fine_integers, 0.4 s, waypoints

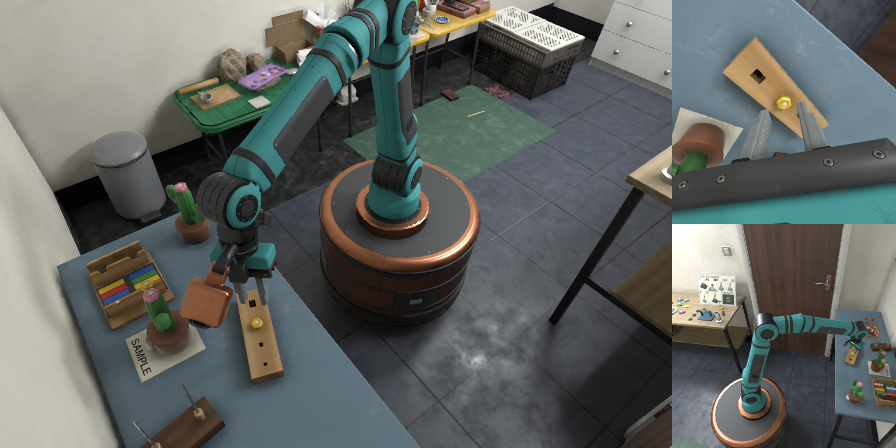R 800 81 94, 11 18 -98, -44 89 11, 33. Base. Camera 1120 507 836, -56 -40 -72, -58 81 0
79980,8118,9445,-6709,29098,2246,3261,0,0,0

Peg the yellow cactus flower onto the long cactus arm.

81778,9599,6762,-6041,30850,41,3261,-10,-3,1
